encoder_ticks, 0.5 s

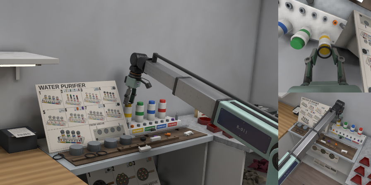R joints 7 103 229 232 5 -92 -27, 986 -97 154, 20 7 -98, -34 94 0, 45. Torso joints 546. Base. Camera -327 943 495, 75 -64 -17, -64 -77 6
2130,3215,229,232,2107,1003,1745,45,546,0,0,2048

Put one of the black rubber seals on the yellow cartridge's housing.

2127,3211,234,237,2099,984,1747,45,546,0,0,2048
